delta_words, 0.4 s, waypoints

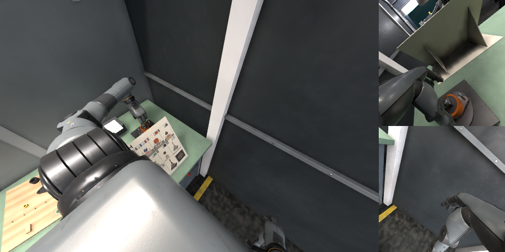R 306 710 -18, 0 100 1, 64 0 77, 96, tips 17 -13 122, 29 106 123, 6 107 125, -18 107 121. L -310 614 516, -1 100 0, -78 0 63, 69, tips 16 13 122, 29 -101 125, 6 -44 75, -13 -41 66. Base. Head 40 52. Camera 1543, 0 79 62, 100 0 0

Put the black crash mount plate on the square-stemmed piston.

R left 2 up 1 near 2 tipaway 0t500500500i500500500m500500500r500500500 L left 2 up 2 near 2 tipaway 0 open 1t500499501i501496499m500501500r500500500 B438500500
